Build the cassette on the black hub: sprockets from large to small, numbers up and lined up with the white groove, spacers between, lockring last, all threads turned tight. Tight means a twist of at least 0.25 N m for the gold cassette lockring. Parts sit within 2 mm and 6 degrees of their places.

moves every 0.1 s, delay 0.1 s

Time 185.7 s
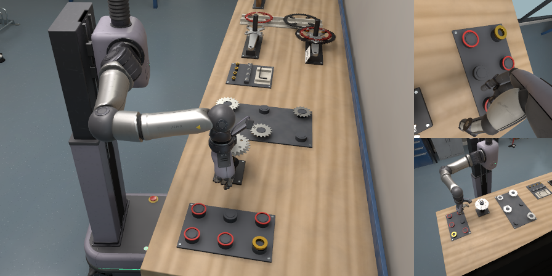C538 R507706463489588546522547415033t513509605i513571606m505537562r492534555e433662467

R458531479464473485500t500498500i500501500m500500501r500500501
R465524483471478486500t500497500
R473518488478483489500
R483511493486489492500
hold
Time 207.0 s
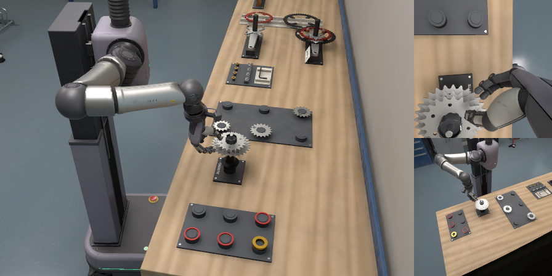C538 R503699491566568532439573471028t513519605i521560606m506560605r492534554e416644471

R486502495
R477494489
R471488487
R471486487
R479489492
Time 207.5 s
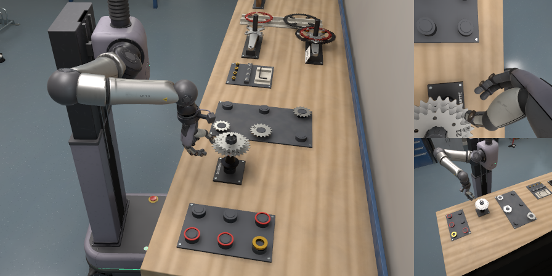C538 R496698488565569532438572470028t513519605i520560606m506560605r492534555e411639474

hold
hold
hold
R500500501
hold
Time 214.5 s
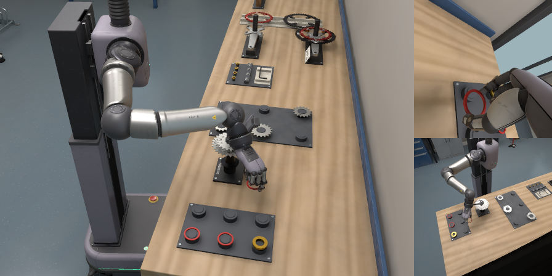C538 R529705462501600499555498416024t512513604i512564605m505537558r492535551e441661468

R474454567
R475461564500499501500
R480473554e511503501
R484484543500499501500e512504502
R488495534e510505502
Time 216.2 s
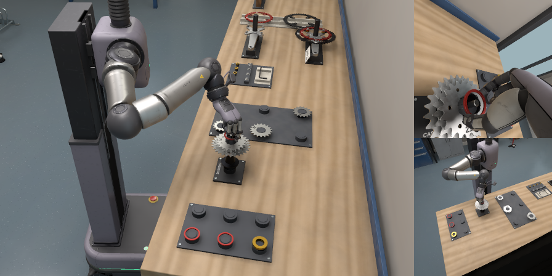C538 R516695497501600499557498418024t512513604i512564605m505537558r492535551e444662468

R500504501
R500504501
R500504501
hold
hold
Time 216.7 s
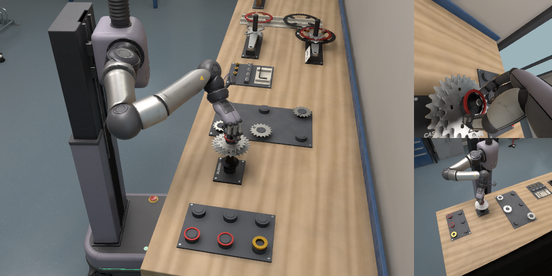C538 R516696497501600498557498418024t512513604i512564605m505537558r492535551e444662468

hold
hold
R500503501
R500505501t500504500i501496500
R500506501t500501500i500499500
Rt500499500i500501500
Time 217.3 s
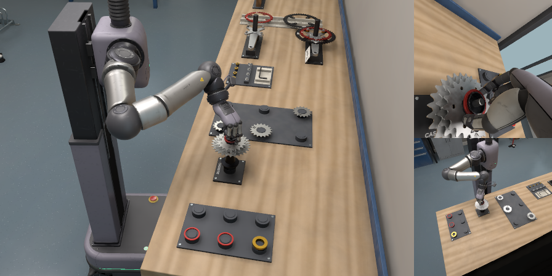C538 R516698497501600499557498418025t512513605i513564606m505537558r492535551e444662468

Rt500498500i500502500
Rt500496500i500503500
Rt500495500i500504500
Rt500494500i500506500m500500502r500499502
Rt501494500i500504500m500500503r500499503
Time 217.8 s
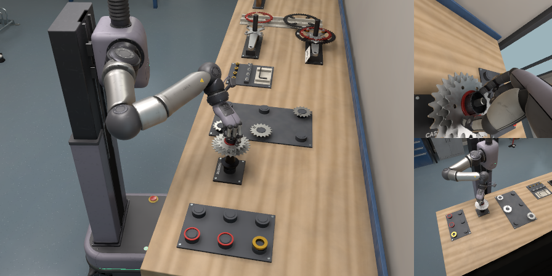C538 R516698497501600499557499418029t512510604i512568606m505537558r492535551e444662468

Rm500500504
Rr500500502
hold
Rr500500501
Rt500503500i500498500
Rt500505500i500496500m500500498r500500499
Rt500506500m500500497r500500498
hold
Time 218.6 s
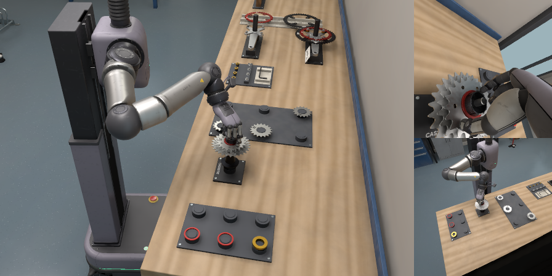C538 R516698497501600499557499418034t513507604i512569606m505537562r492534555e444662468

R500500501m500500498r500500498
R501493502t500501500i500501500
R504482503500499500500t500493501i500509501m500500501r500500501
R516479510500495500500t500484500i500517500m500500503r500500502
R534487520500488500500t500482499i500518498r500500503
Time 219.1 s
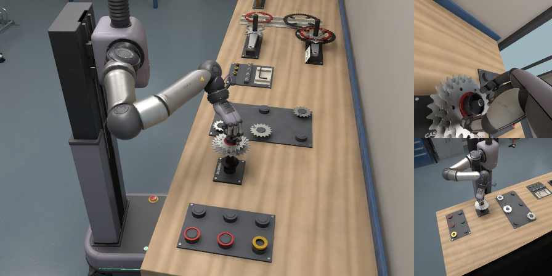C538 R516696498501600499557499418035t513507605i512572606m505537559r492534553e445662468

R552501530500482500500
R565514537500477500500t500494499m500500501e551517519
R568524543500474500500e551520523
R563530550500470499500e547521526
R551536559500466499500e539521525
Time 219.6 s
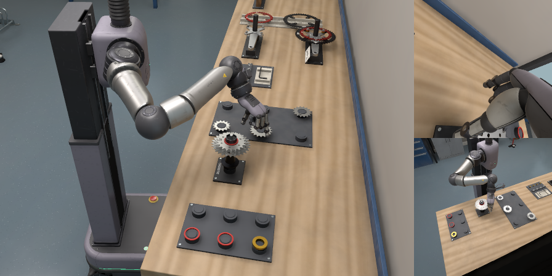C538 R540699512500600499579499439056t513492604i512584605m505536562r492534555e465668476

R534539568500462499500e530519522
R516540570500461499500e521519518
R500537568500463499500e513519514
R491531558500469499500e508515510
R487524545500476499500e504513507
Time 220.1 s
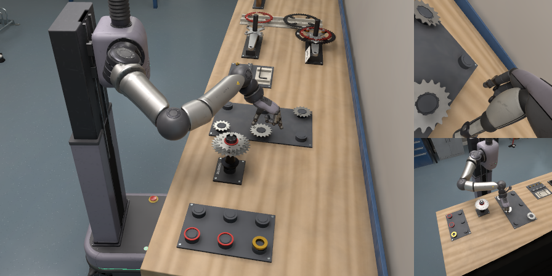C538 R548713535501600499598499480056t513492604i512584605m505536562r492534555e474674482

R489516531501484499500e502507504
hold
hold
R499501503500499500500
hold
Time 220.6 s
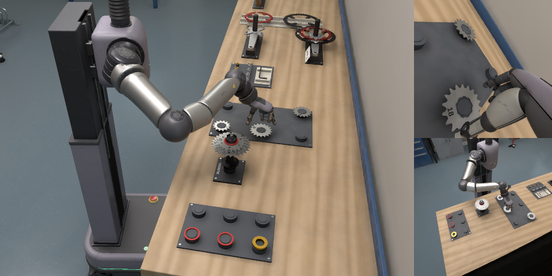C538 R545718545502600500600498498056t513492604i512584605m505536562r492534555e475677484

hold
R499508501
R499516500
R499522500
R500520500
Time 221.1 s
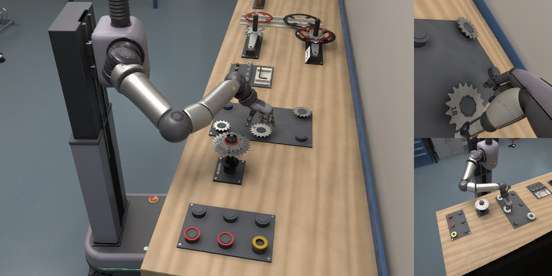C538 R545721545502600500600498498056t513492604i512584605m505536562r492534555e475678484

R500513501
hold
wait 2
R499500501
hold
Rt500507501i500497500
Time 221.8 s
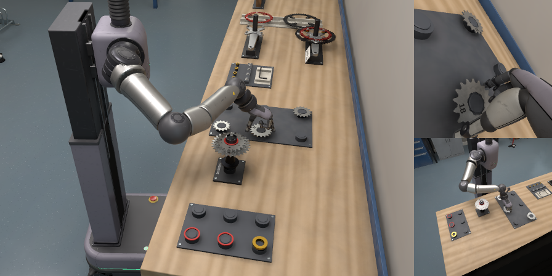C538 R545726545502600500600498498056t513492604i512584605m505536562r492534555e475679485

Ri500497500
Rt500506500
Rt500503501
Rt500507502i500496501m500500498r500500498
Rm500500497
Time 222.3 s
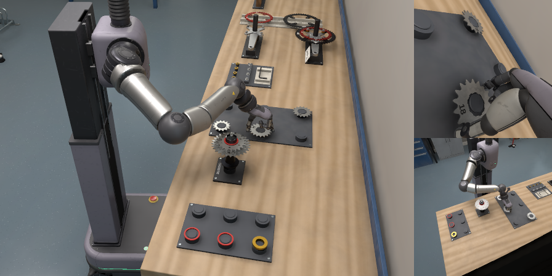C538 R545726545502600500600498498052t513494604i512581606m505536562r492534555e474679485

Rt500509502r500500497
Rt500508501m500500497
Ri500495501r500500498
Rt500506501m500500497r500500498
hold
Rm500500497r500500498
R500497500
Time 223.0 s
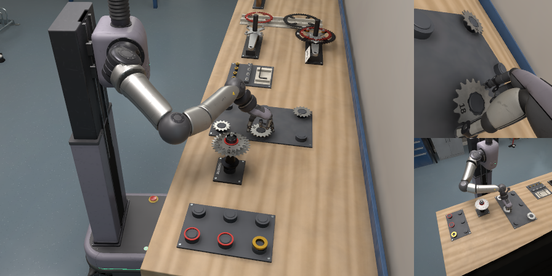C538 R545726545502600500600498498050t513496605i512582606m505537557r492534551e474679485

R498488498500499500500
R495476493500498500500m500501499r500501498
R488462482500495500500e482482481
R479452469500491500500e468477473
R472445457500489500500
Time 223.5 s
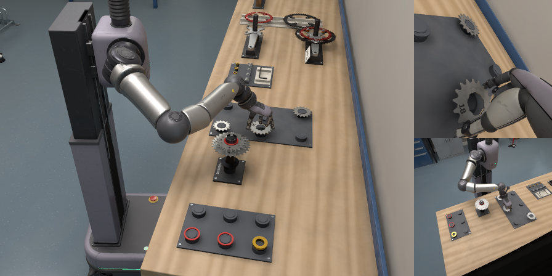C538 R544720543502600500600498500051t513496605i512582606m505537554r492535549e473676482

R467441450500487500500
R466440447500486500500
R464442446500485500500
R463446443500484500500
R461454441500483500500
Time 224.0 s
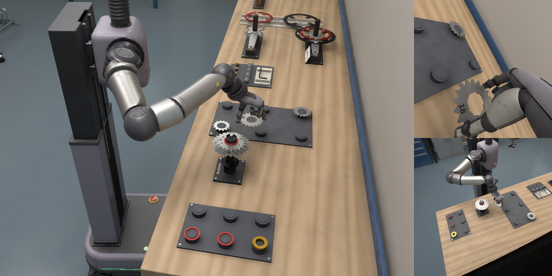C538 R531696521502600500598498519051t513496605i512582606m505538554r492535548e446662469

R462474441500484500500
R465497445500485500500
R473516459500488500500
R483524473
R491520487
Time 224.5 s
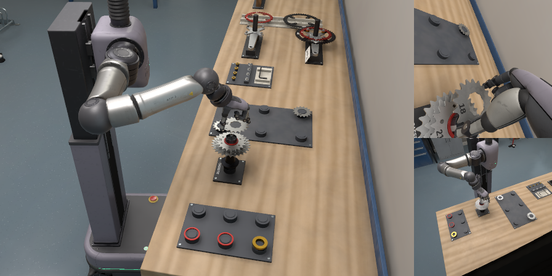C538 R518690501502600501593498537051t513496605i512582606m505538554r492535548e426656467

hold
R499504499500499501500
hold
hold
hold
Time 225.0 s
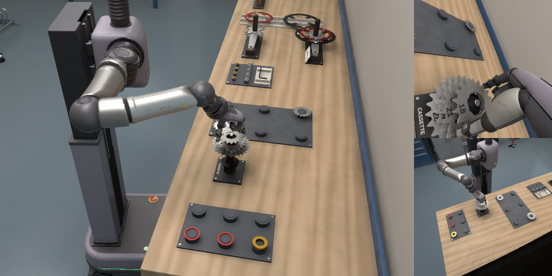C538 R515695497501600501591498541051t513496605i512582606m505538554r492535548e423656468

hold
hold
hold
R501500502
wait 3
R501500501
R501501501500501500500
R501502501
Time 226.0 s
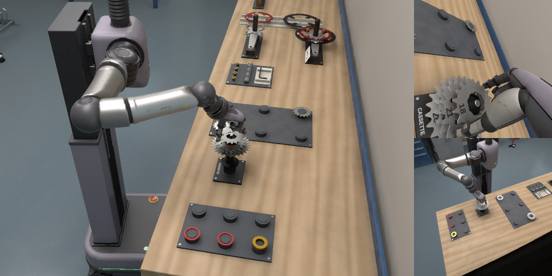C538 R516695498501600501591498541051t513496605i512582606m505538554r492535548e423656468

R500503501
R500504501
R500504501
hold
hold
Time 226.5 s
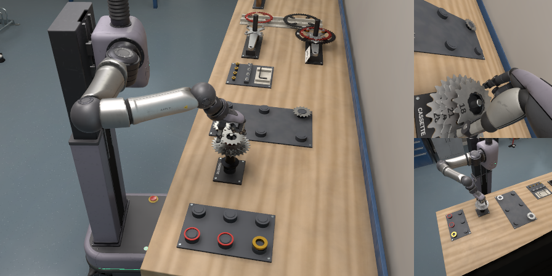C538 R516696498501600501592498540051t513496605i512582606m505538554r492535548e423656468

hold
R499500501
hold
R499500501
hold
Rt500506501r500501500
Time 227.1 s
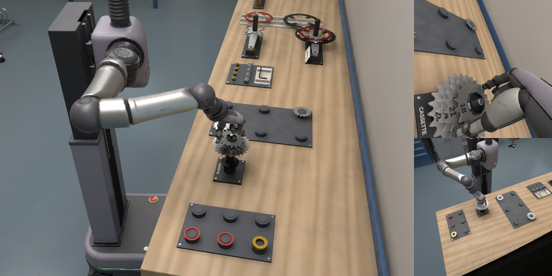C538 R515697497501600501592499540047t512498605i512577607m505538554r492535548e423656468

R501500502
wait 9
R501497502
R501494502
hold
hold
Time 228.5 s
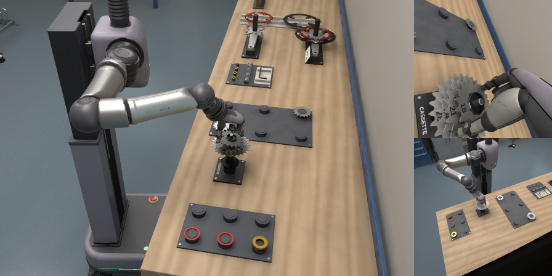C538 R515696498501600501592499540046t512498605i512577607m505538554r492536548e422656468

hold
R502498501
hold
hold
R501499502
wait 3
R500497501502500495500
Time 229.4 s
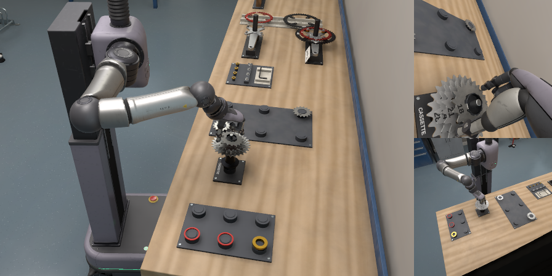C538 R515695498501600501592498540046t512498605i512577607m505538554r492536548e423656468

R499495500504500490500
R498493500506500486500e473493505
R497492499507500485500
R498496500
R500499500503500494500
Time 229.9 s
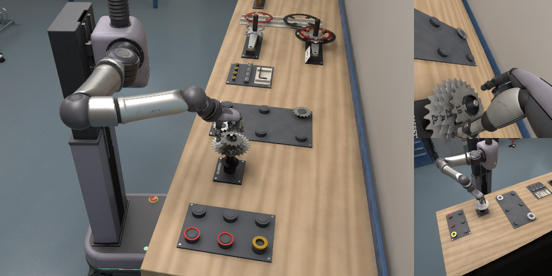C538 R515693497517598508590482539045t512499606i512576607m505538554r492536548e415654470

R501502501
R501503501
R501503502
hold
hold
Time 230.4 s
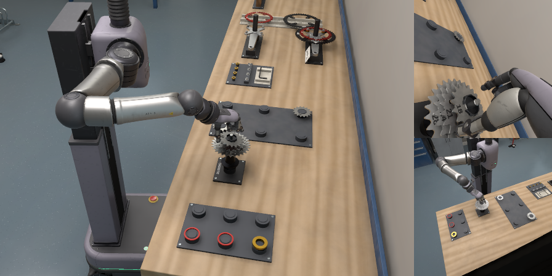C538 R515694497519598509590479539046t512499605i512576607m505538554r492536548e414654470

hold
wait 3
R501500501
R500500501
hold
hold
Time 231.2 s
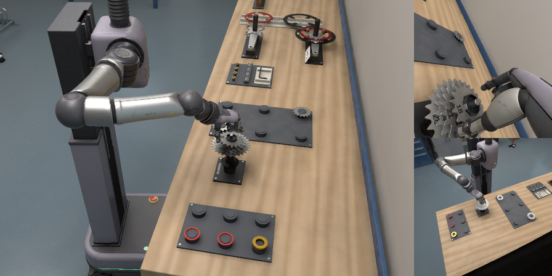C538 R515694497519598509590479539045t512499606i512576607m505538554r492536548e414654470

R501500501
hold
R502500501
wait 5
R501500501
R500500501
hold
hold
